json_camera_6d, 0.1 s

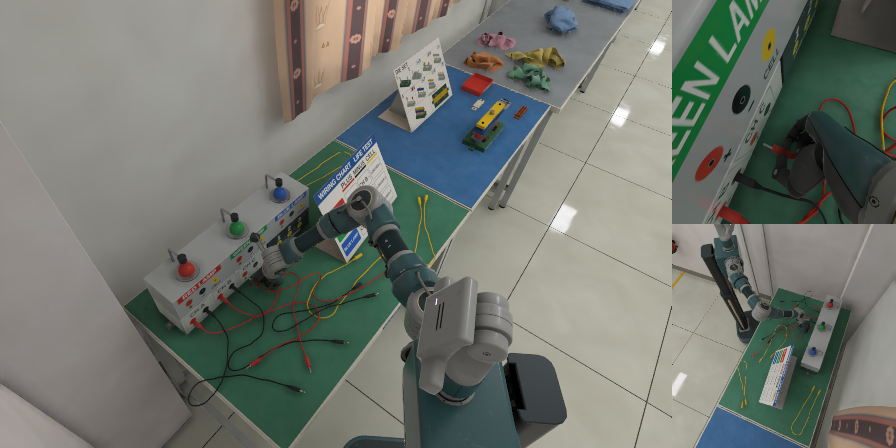R -267 201 1418, -67 62 41, 43 -12 89, 1, tips 20 35 106, 19 56 108, 7 45 63, -10 43 56, -22 41 51. Base. Camera 1249, 5 -65 -76
{"arm": {"position": [-0.267, 0.201, 1.418], "rotation": [-0.602, -0.775, 0.192, 0.434, -0.117, 0.893], "gripper": 0.001, "thumb": [0.020, 0.035, 0.106], "index": [0.019, 0.056, 0.108], "middle": [0.007, 0.045, 0.063], "ring": [-0.010, 0.043, 0.056], "little": [-0.022, 0.041, 0.051]}, "base": [0.000, 0.000, 0.000]}

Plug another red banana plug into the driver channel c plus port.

{"arm": {"position": [-0.267, 0.201, 1.419], "rotation": [-0.602, -0.775, 0.192, 0.435, -0.117, 0.893], "gripper": 0.000, "thumb": [0.020, 0.039, 0.104], "index": [0.020, 0.051, 0.105], "middle": [0.007, 0.044, 0.063], "ring": [-0.010, 0.043, 0.056], "little": [-0.021, 0.041, 0.052]}, "base": [0.000, 0.000, 0.000]}
